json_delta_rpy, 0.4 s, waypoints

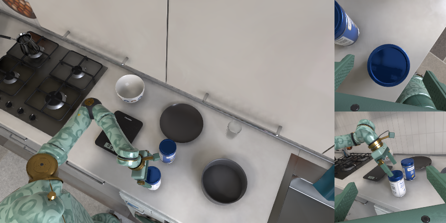R 388 -145 314, 18 98 -11, 98 -18 1, 110. L 434 171 169, 34 -14 -93, -38 -92 0, 110. Camera 380 -177 1411, 15 43 -89, 96 -30 2

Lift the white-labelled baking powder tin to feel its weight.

{"right": {"position": {"x": -0.2, "y": 0.0, "z": 0.0}}, "left": {"position": {"x": 10.5, "y": -4.4, "z": -76.0}, "rotation": {"roll": 0.0, "pitch": 0.1, "yaw": -0.5}}}
